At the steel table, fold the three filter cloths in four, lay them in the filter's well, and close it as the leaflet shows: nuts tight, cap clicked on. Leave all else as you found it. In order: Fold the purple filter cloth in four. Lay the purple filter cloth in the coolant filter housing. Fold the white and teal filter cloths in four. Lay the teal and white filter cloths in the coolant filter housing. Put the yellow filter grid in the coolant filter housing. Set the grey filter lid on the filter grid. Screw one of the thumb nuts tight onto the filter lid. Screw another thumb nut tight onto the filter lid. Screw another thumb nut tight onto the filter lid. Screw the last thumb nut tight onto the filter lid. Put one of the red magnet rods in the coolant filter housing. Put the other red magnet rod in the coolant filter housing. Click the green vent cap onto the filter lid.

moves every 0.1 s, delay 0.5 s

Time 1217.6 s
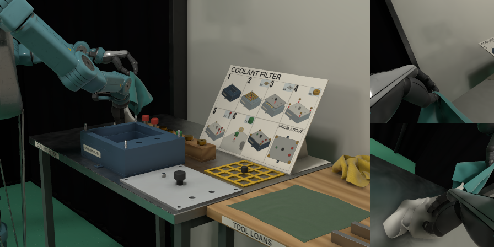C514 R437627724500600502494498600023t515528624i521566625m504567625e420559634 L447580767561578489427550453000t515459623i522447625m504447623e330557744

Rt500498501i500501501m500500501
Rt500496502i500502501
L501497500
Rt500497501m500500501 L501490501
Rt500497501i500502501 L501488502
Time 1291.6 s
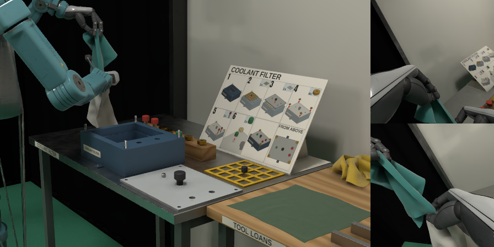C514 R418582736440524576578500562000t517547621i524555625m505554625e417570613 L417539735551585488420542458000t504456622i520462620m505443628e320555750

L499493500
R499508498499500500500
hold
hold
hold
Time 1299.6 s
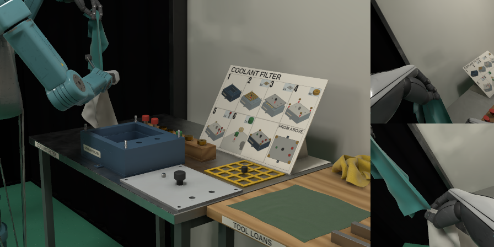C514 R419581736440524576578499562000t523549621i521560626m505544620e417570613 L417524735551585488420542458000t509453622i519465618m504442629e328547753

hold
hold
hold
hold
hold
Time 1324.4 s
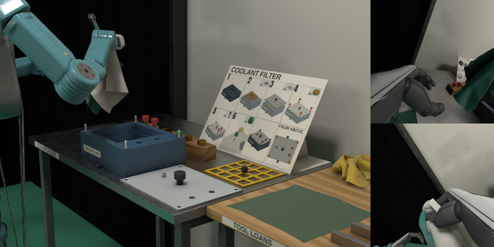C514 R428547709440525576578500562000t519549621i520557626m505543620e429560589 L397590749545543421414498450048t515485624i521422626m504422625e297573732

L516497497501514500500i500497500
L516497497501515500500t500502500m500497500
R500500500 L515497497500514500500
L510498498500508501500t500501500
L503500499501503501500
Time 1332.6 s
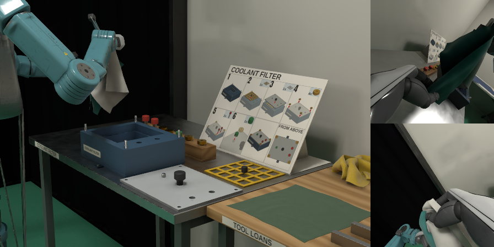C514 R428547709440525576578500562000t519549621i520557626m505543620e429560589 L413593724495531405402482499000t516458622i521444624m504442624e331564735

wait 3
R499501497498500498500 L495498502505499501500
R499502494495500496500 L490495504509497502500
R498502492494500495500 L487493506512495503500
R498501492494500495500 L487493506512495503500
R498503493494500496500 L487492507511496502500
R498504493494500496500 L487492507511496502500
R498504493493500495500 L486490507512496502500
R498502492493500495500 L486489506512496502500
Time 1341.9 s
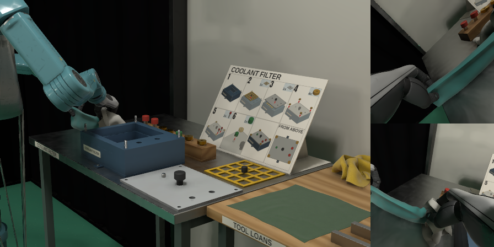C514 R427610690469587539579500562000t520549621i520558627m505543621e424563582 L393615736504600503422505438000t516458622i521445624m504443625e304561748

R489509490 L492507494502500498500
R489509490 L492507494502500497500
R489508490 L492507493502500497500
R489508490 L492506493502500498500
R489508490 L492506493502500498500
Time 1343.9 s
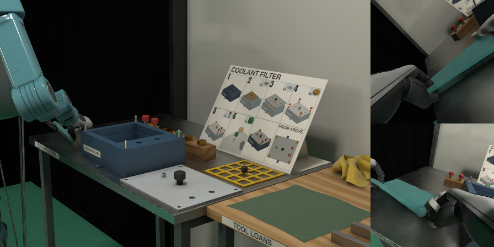C514 R408624673469587539579500562000t520549621i520558627m505543621e408567567 L378626724521597516424526440000t516458622i521445624m504443625e289567739

Rt495491503i500497499m499512505 L499500500t500503501i500499500m500498500
Rt494483503i499504499m499516504 L499500499t500511502i500493501m500494501
Rt494486504i499499499m499512504 L499500499t499509502i500494501m500496501
Rt497484502i499506499m500513502 L499500499t499513502i500490501m500493501
Rt499496501i500502500m500503501 L499500499t500504501i500497500m500498500
Rt501495500i500507500m500505500 L499500499t500507500i500493500m500494500
Rt501502499i500501500m500499499 L499500499t500501500i500499500m500499500
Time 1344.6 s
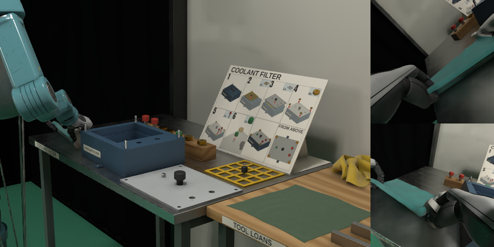C514 R408624673469587539579500562000t519547622i522558627m505549622e408567567 L378626724521597516424526440000t516459622i521444624m504442625e288567739

Rt501496499i500506500m500505499 L499500499t500506500i500494500m500494500
Rt500500499i500501500m500501500 L499500499t500502500i500499500m500499500
Rt500494500i500506500m500506500 L498500499t500506500i500494500m500493500
Rt500498500i500502500m500502500 L498499498t500502500i500499500m500499500
Rt500492500i500507500m500507500 L498499498t500506500i500495500m500495500
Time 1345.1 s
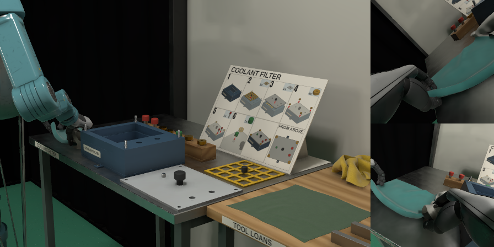C514 R408624673469587539579500562018t514530625i521562626m504563626e408567567 L378626724521597516424526440021t515471625i521435625m504435625e288567739

Rt500498500i500501500m500502500 L498498498t500502500i500499500m500499500
R500499500t500493500i500506500m500507500 L497498498t500504500i500496500m500496500
R500497500t500491500i500508500m500509500 L497497498t500501500i500499500m500499500
R501491499 L497493498t500503500i500497500m500497500
R502485498 L498487499
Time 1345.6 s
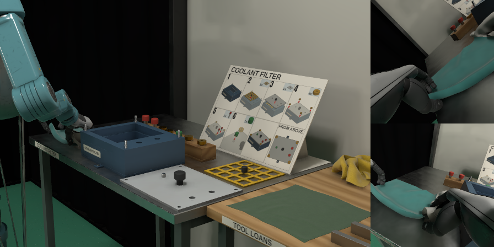C514 R408624673469587539579500562025t515527624i521567626m504567625e408567567 L377626723521597516424526440031t515476625i521430625m504429625e287567739

R502482497e510492496 L498484499
R502481497i500501500 L498484498i500499500m500499500
R502481498 L498485498
R501483498 L498486498e501497505
R501489499 L498491499
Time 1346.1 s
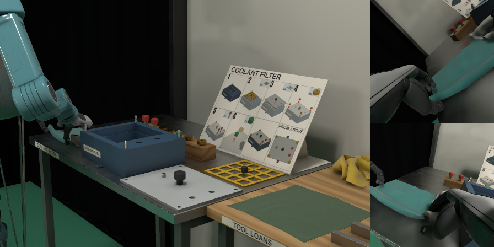C514 R408623673469587539579500562043t515518624i521576626m504576625e408567567 L376624722521597516424526440039t515480625i521426625m504426626e286567739

hold
R500500500
hold
R500500501500499500500t500501500m500499500 L501499500
R503497506498493497500 L506496503499505502500
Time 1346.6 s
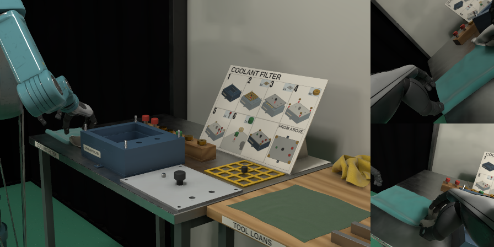C514 R409614671469587539579500562050t515514624i521579626m504580625e413563565 L374616721521597516424526440043t515482625i521424625m504424626e285565740

R506493511496488494500m501500500 L511493506498511505500
R507492514495485493500i500499500m500499500 L513492508498514506500
R506492514495484493500 L512492507498514506500
R506491514496484493500t501505500i500497500m500498500 L512491507498514505500
R506491514496485493500t500502500i500499500 L512491507498513505500
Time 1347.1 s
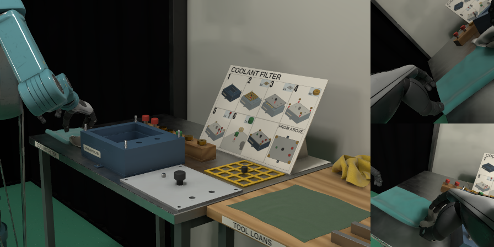C514 R409612672469587538577500563050t515514624i521579626m504579625e413563565 L374614721520597515424525441043t515482625i521424625m504424626e286565741

R506492514495485493500t501504500i500497500 L512492507498513505500
R506492514495484492500t501500500i500499500 L513492507497514506500
R506492514495484492500t500499500 L513491508497514506500
R506492514496485493500t500499500m500499500 L512491507498514505500
R506492514496485493500e516487523 L512492507498513505500
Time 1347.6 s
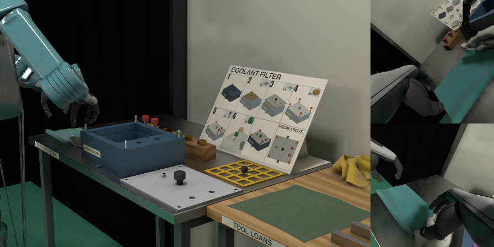C514 R412608677472593524559497581048t515515624i521578626m504578625e424559574 L380611724514599508410516459043t515482625i521424625m504424626e289558750

R506492513496486493500 L512492506498512505500
R504494509497491496500 L508495504498508503500
hold
hold
hold
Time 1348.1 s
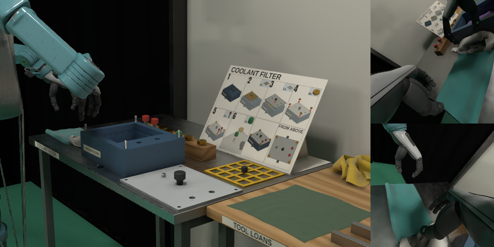C514 R416604685482598508531498595044t515517624i521576626m504577625e433555586 L387606728504600502401504485043t515482625i521424625m504424626e296549757

R501505503501494499500 L502504501500507500500
R502509506501488498500 L504508501500513500500
R502511507501486498500 L505510502500516500500e508491506
R502510506501486498500 L505510502500516500500e509490506
R502510506501485498500 L505509502500516500500
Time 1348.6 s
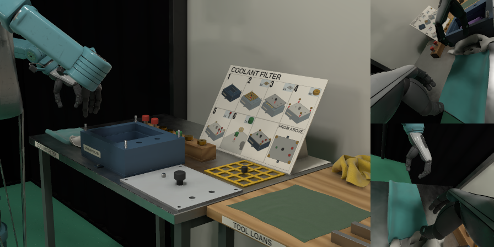C514 R417602688486599503520500598044t515517624i521576626m504576625e437552592 L389604729500600499400500494043t515482625i521424625m504424626e300545760

R503510507501485497500t500501500 L505509501500516499500
R502511507501485497500 L505510502500516499500
R502511506501486498500 L505510502500516500500
R502510506501486498500 L505510502500516500500
R502510507501485498500 L505510502500516500500
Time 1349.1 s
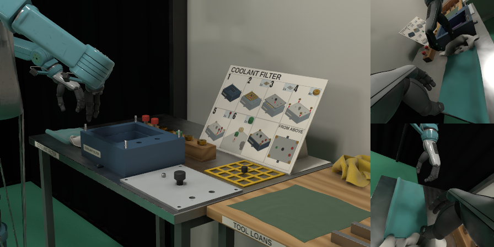C514 R418607691489599502498498600044t515517624i521576626m504576625e439550595 L391609730500600500402500519043t515482625i521424625m504424626e302542762

R502510507501485498500 L505510502500516500500
R502510507501486497500i500499500 L505509502499516499500i500501500m500501500
R502510506501486497500m500499500 L504510502499516499500
R502510506501485498500 L504510502500517500500
R502511506501485498500 L505510501501517500500
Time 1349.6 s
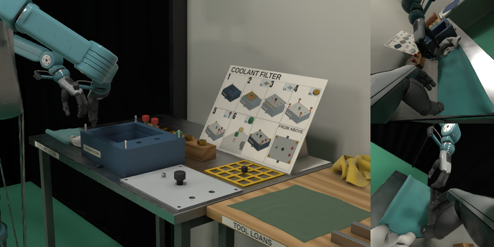C514 R419612694493600501471497596043t516518624i521576626m504576625e440548601 L394614731501600499412501547043t515482625i521424625m504424626e309539763

R502511505500486497500 L505510501500515499500
R502512503500492498500 L503510501500509499500
R502513500 L501510501
R501514498 L500510500
R501513498500500500500 L500510500
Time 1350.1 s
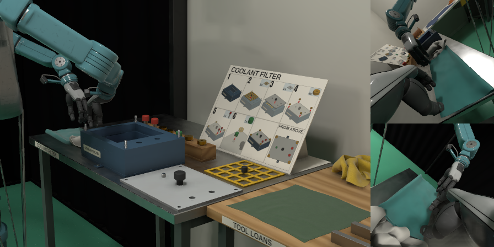C514 R420618698497600501446497584043t516518624i521575626m504575625e439549610 L397619732501600498429502571042t515482625i521425625m504425626e316541761

R501508499 L500506500
hold
hold
hold
hold
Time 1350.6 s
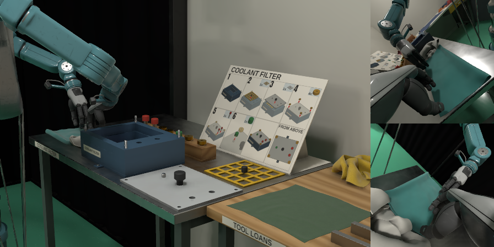C514 R421625698499600501438498579043t516518624i521575626m504575625e437551614 L398625733502600498438502578042t515482625i521425625m504425626e321545757

R498503505 L499503499
R496505510 L499506499
R496505509 L499506499
R499503503 L500503500
R499504500 L500503500t501499500
R500505499t499501500 L500504500
hold
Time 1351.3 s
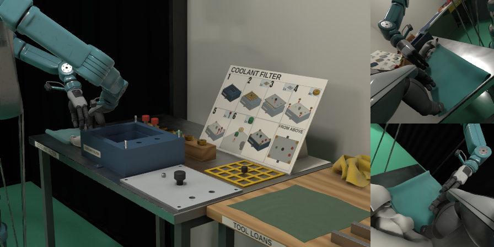C514 R421626699499600501438498579043t516518624i521575626m504575625e436553615 L398626732502600499438502578042t515482625i521425625m504425626e321546757

R500505499t499503500i500498500m500498500 L499504500t501496500i500502500m500502500
R499505500t500504500i500497500m500499500 L500504499t501494499i500504499m500503499
Rt500511499i500492499m500497500 Lt501487498i500508499m500505499
R498505501t501518497i500489498m500495499 L501504498t502482496i500511497m500506498
R498505501t501518497i500489498m500494499 Lt501485497i500509498m500505499e504499500
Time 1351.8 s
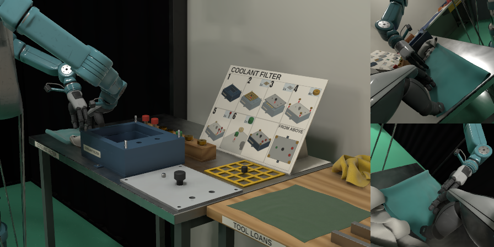C514 R420627701499600501438498579043t515517624i521575626m504575625e434553618 L398627732502600499437502578043t515483625i521425625m504425626e321547756

R498504501t501514497i500491498m500494499 L501503498t501489498i500507499m500505499
R499503500t501508498i500493498m500495499 L501502498t500494499i500505500m500504500
R499503500t500506499i500494499m500495500 L501501498t500496500i500504500m500504500
R499503500i500494499m500495500 L501501499t500496499i500505499m500505500
R499503500t500504499 L501502499t500496499i500505499m500505500
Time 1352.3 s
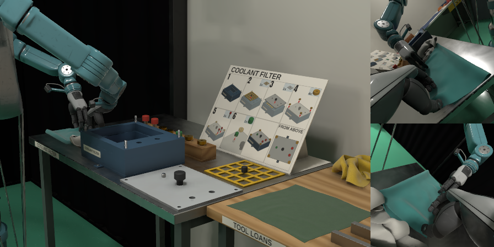C514 R420627702499600501438499579030t515525623i521568625m504572625e434553618 L398628732501600499438502578026t516472623i521433624m504429624e322547756

R499503500t500504499i500494499m500495500 L501502499t500496499i500505499m500505500
R499503500t500505499 L501502499t500496499
R499503500m500496500 L501502499t500495499i500504500m500504500
R499503500t500505499i499495499m500496500 L501502499t500494498i500504499
R499503500t500506499 L501502499t500493498m500504499
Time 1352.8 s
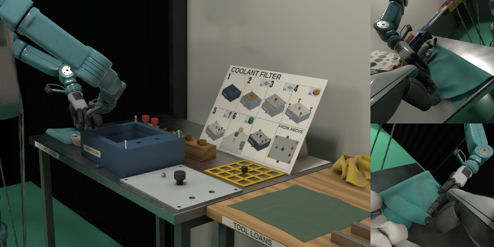C514 R419628703499600502438498579007t516540621i521559623m504565624e434554619 L399628731502600498438502578007t516460621i521441623m504435624e323547756

R499503500t500506498i499494498m500497499 L501502499t501492498i499505498m500504499
R499503501t500507498i500493498m500497499 L501502499
Rm500497500 L501502498t501493498
R499503501m500498500 Lt501493498i500506499m500502500
Rt500508498i500493498m500498500 L501502499
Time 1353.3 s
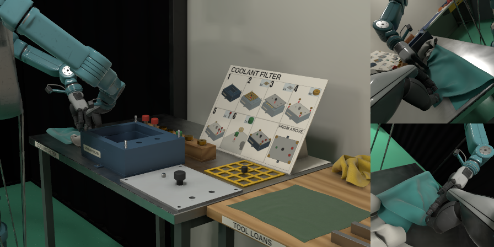C514 R418628704499600502438498579002t517542621i521556623m504560624e433554620 L399628730502600498438503578004t516461621i521444623m504439624e323547755

Ri499492497m500498499 Lm500502500
Rt501509497 Lt501491497i500506498m500503500
Rm500497499
Ri500491497 Li499507498
R500504499t501509497 Lm501503499
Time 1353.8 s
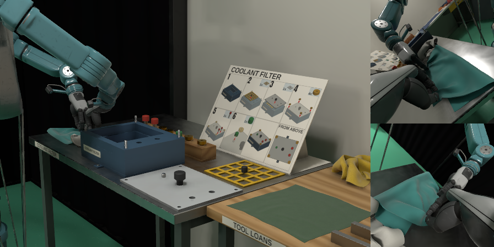C514 R418628705499600502438498579000t516541622i521555624m504556624e433554621 L400628729502600498437502578000t516459621i520444623m504443623e324547755

Lt501490497
Rm500497499 Li500507497
hold
Rt500510496i499491497 Lt502489496i500508497m500503499
Rm500497499 L500502500
R500503499e502498501 L500501500
R500502499 L500500501
Rt501511496
Rm500497499 L500500500
Ri500491496 L500500500
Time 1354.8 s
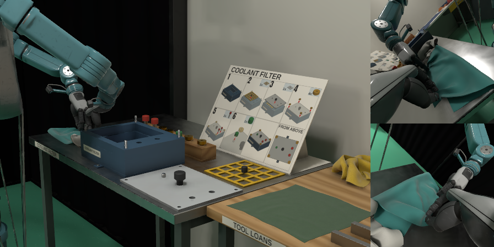C514 R418628705499600502438498579000t516542622i521555625m504556624e433554621 L400628729502600498437502578000t515458622i521445624m505445624e324547755

R500502499
R500501499
R500499499 L500498500
R500497499 L500495500
R500493499 L500491500
R500490500 L500489500
R500488500 L500489500
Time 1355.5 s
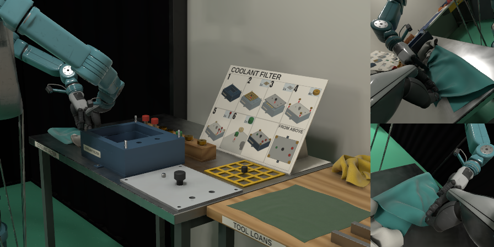C514 R418627705499600502438498579000t516542622i521555625m504555624e434553621 L400627729502600498438502578000t515458622i521445624m504446624e324547755

R500488500 L500489500
R500488500 L500488500
R500490500 L500489500
R500494500 L500494500
R500498500 L500498500
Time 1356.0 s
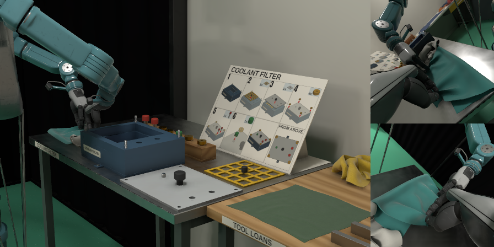C514 R418625704499600501438498579000t516542622i522555624m504553623e435552620 L400624729502600499437502578000t515458622i521445624m504446624e323545757

hold
hold
hold
R495492495 L494492496
R489484491 L489484491
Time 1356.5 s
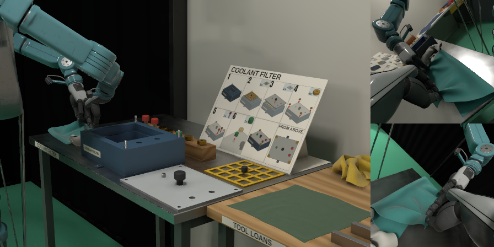C514 R418619704499600501438498579000t516542622i522555624m504553623e437550619 L400619729502600499438502578000t515458622i521445624m504446624e322542759

R487481489 L486481489
R487481489 L485482489
R488481489 L486481490e489486508
R487482489 L486482490
R485487488 L484487488499501501500
R483492487 L482491486
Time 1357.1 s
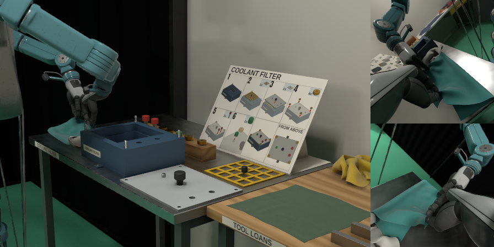C514 R415615702499600502438498579000t516542622i522555624m504553623e438548616 L397614727502600499437502578000t515458622i521445624m504446624e320540761

R482493486 L481493486
R481493485e503497491 L481494486500500500500
R481494485 L481494486
R482495486 L482494485
R483500487 L483500486
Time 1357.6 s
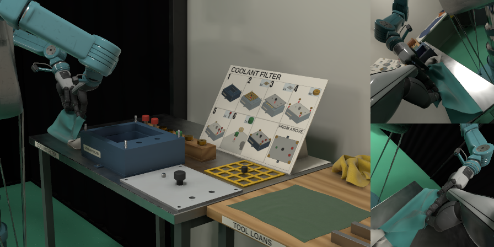C514 R407606696499600502438498579000t516542622i522555624m504553623e441545610 L389606720501600498438502578000t515458622i521445624m504446624e313534764

R483505487 L483506487
R483508487 L484508488
R483509487 L484508487
R484509488 L484509487
R486509489 L485509489e494503499
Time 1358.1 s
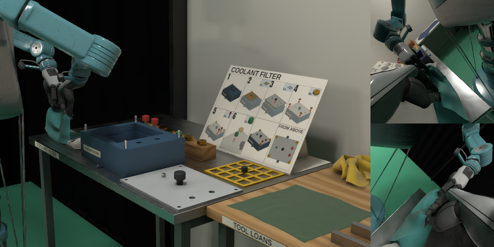C514 R398603688499600502438498579000t516542622i522555624m504553623e442545605 L379602713501600498438502578000t515458622i521445624m504446624e306533766

R494508495 L494508495
R503507502 L503507503
R508507507 L508507506
R509507508 L509507507
R510507508 L510507508
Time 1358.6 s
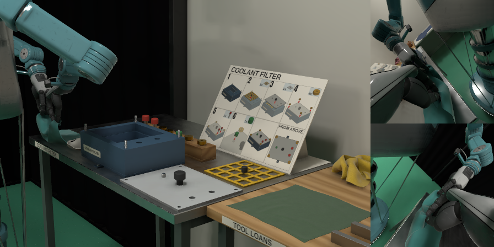C514 R389607681499600501438498579000t516542622i522555624m504553623e440549601 L370607706501600498438502578000t515458622i521445624m504446624e301535765

R512508509 L512507509
R512508509 L513508509
R512508509 L512508509
R512507509 L512508509
R512507509 L512507509
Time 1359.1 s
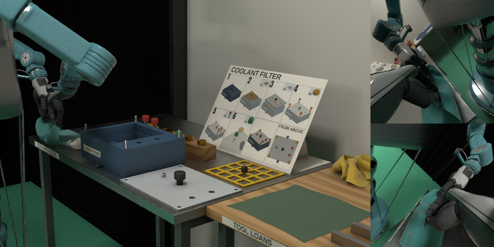C514 R391611683499600501438498579000t516542622i522555624m504553623e439550601 L372611708501600498438502578000t515458622i521445624m504446624e303536765

R507504506 L508504506
R503501502
hold
R500500500
hold
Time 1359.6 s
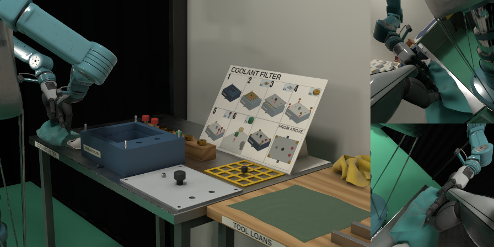C514 R397615688499600501438498579000t516542622i522555624m504553623e439550605 L379615712501600498438502578000t515458622i521445624m504446624e307538764

R501501501 L500501501
R505503503 L504503504
R509505507 L509506507
R512507509 L511507508
R512507509 L511507508
R512507509 L511507509
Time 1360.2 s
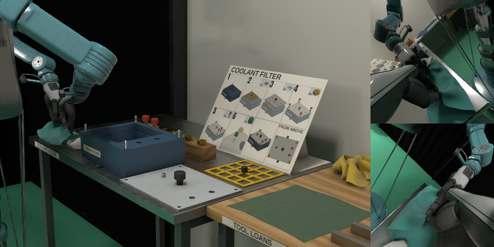C514 R399616689499600501438498579000t516542622i522555624m504553623e439550606 L380616714501600498438502578000t515458622i521445624m504446624e309538764

R512507509 L511507509
R511507508 L511508509
R511508508 L510508508
R510508508 L510508508
R509508508 L510508508
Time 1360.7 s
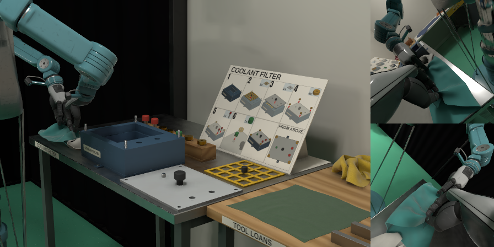C514 R403619692499600501438498579000t516542622i522555624m504553623e439550609 L384618717501600498438502578000t515458622i521445624m504446624e312540762

R505508504 L506508504
R501509500 L500508500
R498509498 L497508498
R498508498 L497508499t501491497i499507497
R499505498t500507498i499493498m501500500 L498506501t501494498i499506498m500501500
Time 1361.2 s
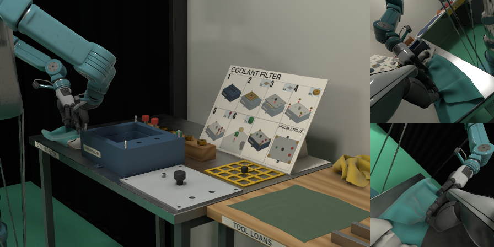C514 R409623697499600501438498579000t516542622i522555624m504553623e437551613 L390623721501600498438502578000t515458622i521445624m504446624e316542760

R501503497t499498501i499500500m500504501 L499502502t501495499i499505499
R502503496t499492502i499505501m500506502 L498501502t501498499i500503499m500499500e500497502
R502503496t499491502m500506501 L498501503t500504501i500498500m500496501
R502502496t500487502i500508501m500507501e502497499 L498501504t500510501i500493500m500492501
R502502496i500506501m500503501 L498501503t500508502i500495501m500494502
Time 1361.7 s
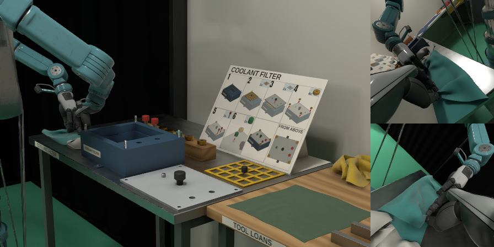C514 R410627698499600502438498579000t516542622i522555624m504553624e436553614 L391627722501600498438502579000t515458622i521445624m504446624e317545758

R502503497t501485501i500510500m500506500 L498501502t500511501i500490501m500490501
R502503497t500489501i500506500m500502500 L498501502t500505501i500494501m499493501
R502503496t500484501i500511500m500507500 L498501503t500510501i500489500m499487501
R502503496t500487501i500507500m500504500 L499501503t500506500i500498500m499493501
R502503496t500483500i500510499m500507500 L499501502t500512500i500495500m500488501
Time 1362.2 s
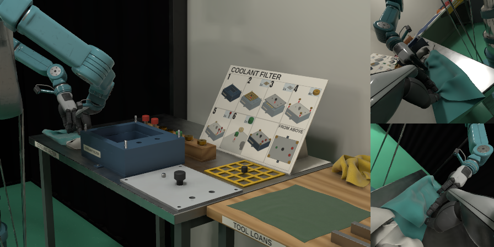C514 R411627697499600502438498579008t515537623i521559625m504560625e436552613 L390627723501600498438502578004t515462623i521443625m504443624e316544759

R503503496m500504500 L498502502t500508500i500501500m500494501
R503503496t501484500i500503500m500506500 L498502503t501513500i500494500m500489500
R503503496t501486500m500506500 L498501503t500504500i500497500m500494500
R503502496t501487500i500501501m500508500 L498501503t500504500i500493499m501491499
R502502496m500508500 L498501502i500495499m501494500
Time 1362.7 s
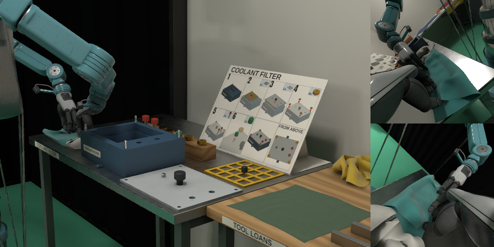C514 R411627696499600502438498579029t515526624i521571625m504567625e437552613 L389627724501600498438502578026t515472624i521431626m504431625e315544759

Rt500494500i500501500m500502500 Lt500501500i500495499m501497500
R501502498t500507501i500496500m500496500 L499501501m500500501
R501502498t500516500i500492499m500492499 Lt500495500i500502500m499500500
Rt501520499i500489499m500492499 L500500500t501488499i500508500m500503500
R500499499m500494499 L500498500t501483497i500511499m500506499
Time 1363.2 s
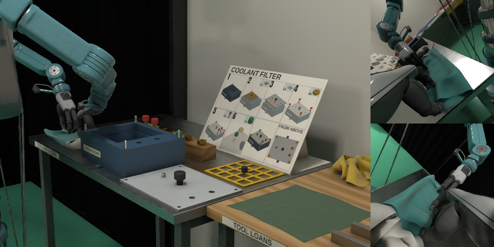C514 R412627694499600502438498579049t516512623i521576625m504575625e437551611 L388627725502600498438503578046t515483624i521425626m504419625e314544759

R500495500t500508499m500496500 L500494501i500509499
R500492500t499499500i500502500m500500501 L500492500t500497499i500503500m500503500
R500490500t499491501i500509501m500507501 L500490500t499510502i500495501
R500484500t499487501i500513501m500510501 L500484500t499517503i500490501m500500501
R500477500t500489501m500509500 L500477500t499515502
